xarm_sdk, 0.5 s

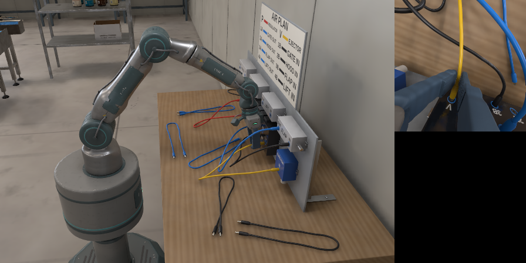R 652 12 880, 18 -9 -98, -11 99 -11, 9. Base. Camera 414 -1222 1663, 0 87 -50, 100 -1 -1
arm.set_servo_cartesian([652.1, 12.3, 880.1, -173.7, 9.6, -172.7])
arm.set_gripper_position(82)
base.move(0.0, 0.0, 0.0)

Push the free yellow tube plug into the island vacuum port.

arm.set_servo_cartesian([669.6, 13.1, 880.8, -173.6, 10.2, -172.7])
arm.set_gripper_position(0)
base.move(-0.2, 0.0, 0.0)
